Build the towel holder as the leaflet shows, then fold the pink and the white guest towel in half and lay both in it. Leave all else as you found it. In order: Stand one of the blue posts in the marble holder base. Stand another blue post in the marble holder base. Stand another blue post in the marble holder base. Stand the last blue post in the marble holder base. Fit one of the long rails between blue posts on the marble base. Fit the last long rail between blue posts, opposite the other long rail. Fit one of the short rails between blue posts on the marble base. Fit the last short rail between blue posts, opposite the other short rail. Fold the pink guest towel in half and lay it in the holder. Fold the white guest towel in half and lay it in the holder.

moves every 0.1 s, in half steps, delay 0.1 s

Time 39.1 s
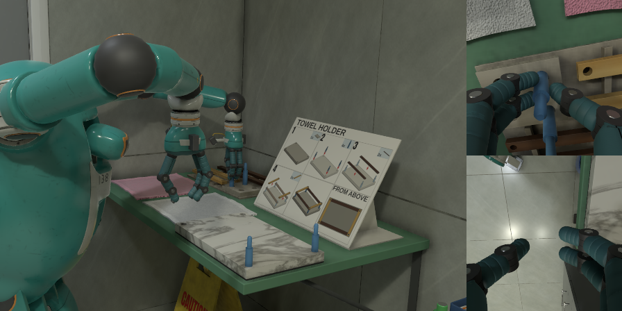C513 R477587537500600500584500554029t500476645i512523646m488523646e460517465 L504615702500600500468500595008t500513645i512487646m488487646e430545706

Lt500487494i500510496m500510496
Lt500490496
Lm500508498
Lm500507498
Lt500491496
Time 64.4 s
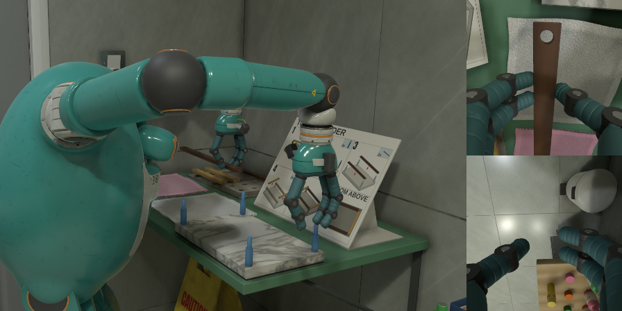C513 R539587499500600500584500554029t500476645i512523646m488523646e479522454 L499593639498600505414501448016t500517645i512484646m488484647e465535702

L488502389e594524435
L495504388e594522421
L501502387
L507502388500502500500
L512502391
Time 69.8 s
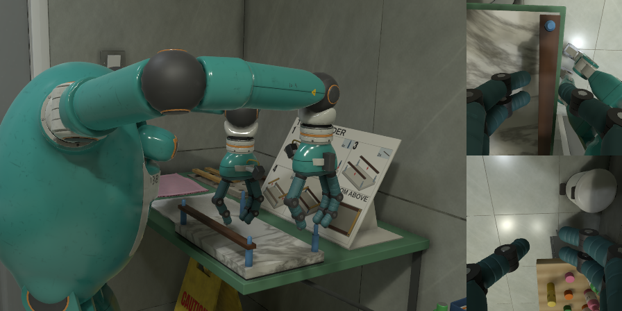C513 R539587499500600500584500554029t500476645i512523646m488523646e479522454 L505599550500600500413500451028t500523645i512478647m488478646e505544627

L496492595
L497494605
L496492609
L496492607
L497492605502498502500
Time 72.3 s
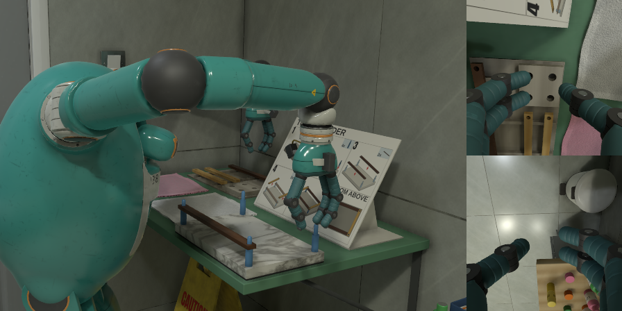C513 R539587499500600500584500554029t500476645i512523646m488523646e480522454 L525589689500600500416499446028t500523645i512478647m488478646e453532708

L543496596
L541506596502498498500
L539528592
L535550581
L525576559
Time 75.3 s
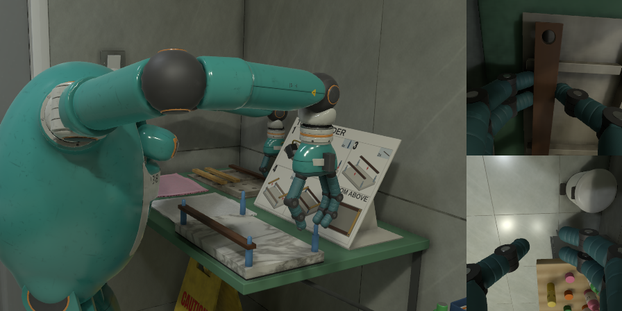C513 R539587499500600500584500554029t500476645i512523646m488523646e479521454 L541623719500600500416500446016t500517644i512484646m488483646e469552699

Lt500484493m500513495
hold
L500496500
L500472500
L500440500502500500500
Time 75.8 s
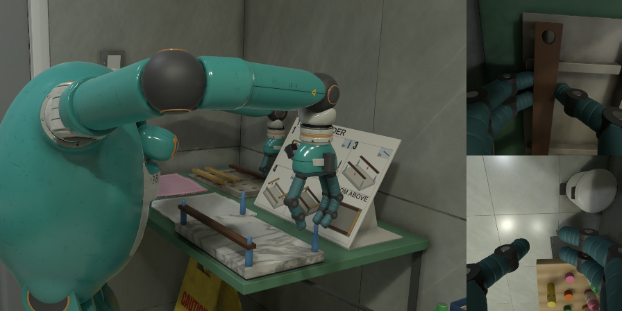C513 R539587499500600500584500554029t500476645i512523646m488523646e479521454 L541621719500600500416500446016t500517644i512484646m488484646e469551700

L500414500502500502500
L500400498502500502500
L499394494502500502500
L496394485504500503500
L490396474504500503500e491448505
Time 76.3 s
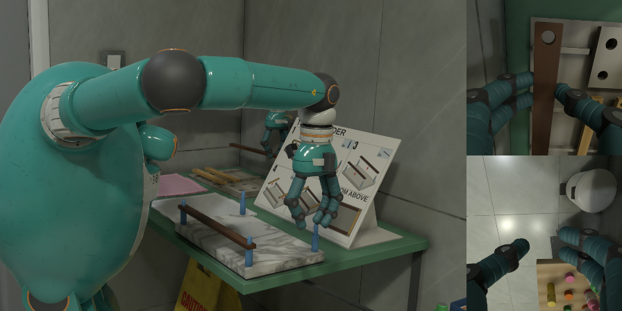C513 R539587499500600500584500554029t500476645i512523646m488523646e479521454 L540595718499600502416500446016t500517644i512484646m488484646e467540701

L486404461504500503500e487450504
L479416444
L474430427502502502500
L466454413
L463472407
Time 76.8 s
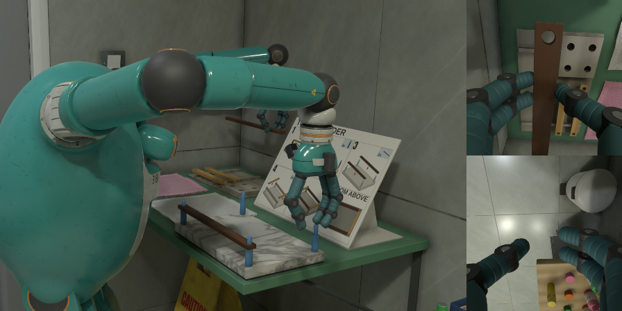C513 R539587499500600500584500554029t500476645i512523646m488523646e479521454 L534574702498600505415501447016t500517644i512484646m488484646e461530704

L461492404498500502500
L462504400
L464514401
L464518401e500496500
L466522401
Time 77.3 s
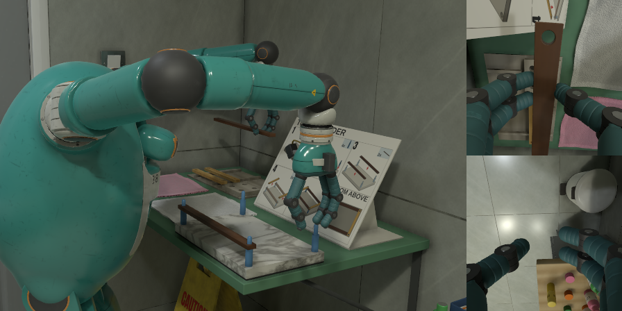C513 R539587499500600500584500554029t500476645i512523646m488523646e479521454 L523575675498600505415501447016t500517644i512484646m488483646e458528705

L472520400500502502500
L478520399
L483522396
L487522394
L494522393
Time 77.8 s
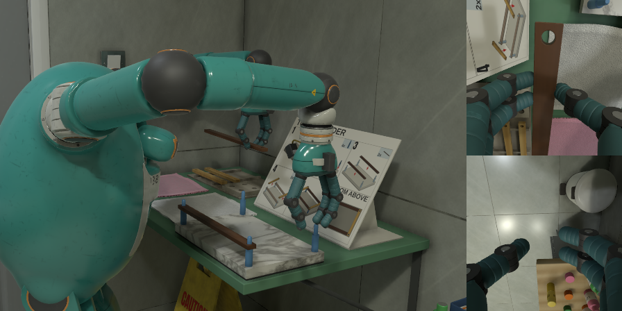C513 R539587499500600500584500554029t500476645i512523646m488523646e479522454 L517581647497600505415501448016t500517644i512484646m488484646e468532700

L501522397e567514452
L505524397e568514443
L511522396e570516435
L517522397500502500500
L523524398
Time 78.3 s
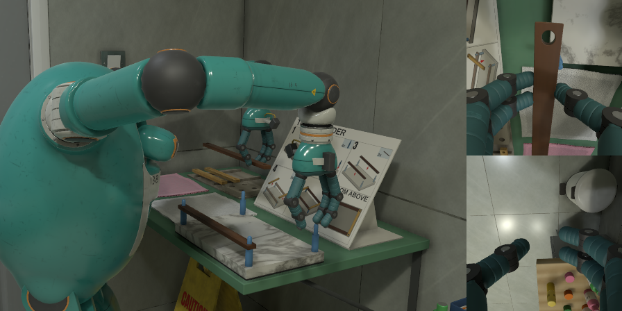C513 R539587499500600500584500554029t500476645i512523646m488523646e479522454 L519587619497600505414500448016t500517644i512484646m488484646e487536684

L527520399
L533520402
L537520403
L541522403t500485494
L540522405
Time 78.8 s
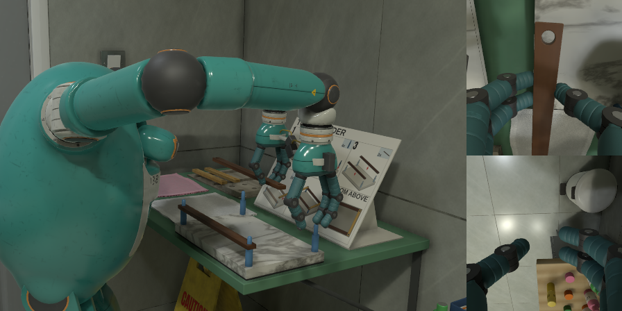C513 R539587499500600500584500554029t500476645i512523646m488523646e479522454 L528593592497600505414500449016t500517644i512484646m488484646e501541659

L540520405498502498500
L541520403e517502397
L540520405
L538518409
L531516426
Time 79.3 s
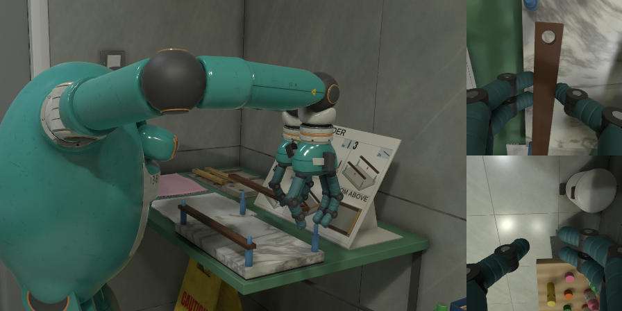C513 R539587499500600500584500554029t500476645i512523646m488523646e479521454 L538599566497600505414500449016t500517645i512484646m488484646e505543630

L523510447
L513504474
L503502492
hold
L500500500
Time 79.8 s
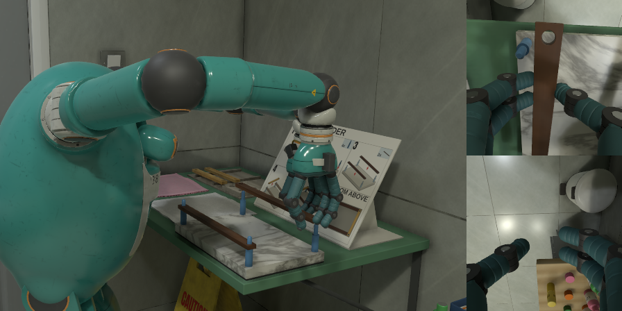C513 R539587499500600500584500554029t500476645i512523646m488523646e479521454 L541600559497600505414500449016t500517645i512484646m488484646e504543621

L502500502
L507504521
L513508541498498502500
L515510543
L511510532
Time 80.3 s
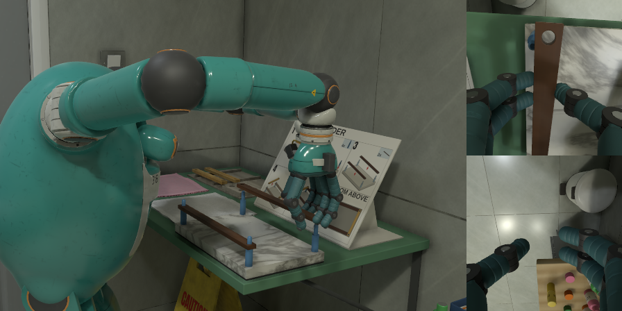C513 R539587499500600500584500554029t500476645i512523646m488523646e479522454 L544602565497600503414499449016t500517645i512484646m488484646e505545627

L505514517
L501516506
L500518502500500500500
L500518500
L500512500
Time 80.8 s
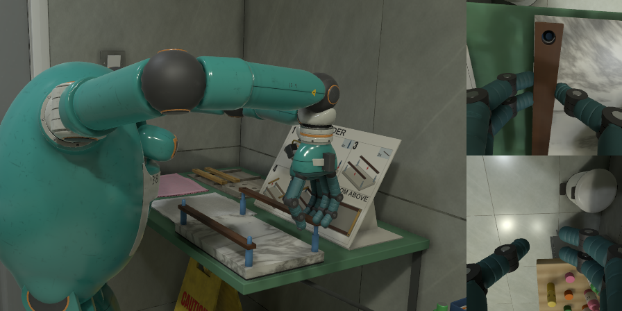C513 R539587499500600500584500554029t500476645i512523646m488523646e479521454 L544606568497600503414499449016t500517645i512484646m488484646e505547629

hold
hold
L500508500
L500518500
L500524500
L500520500t500489496i500510497m500509497e500504500
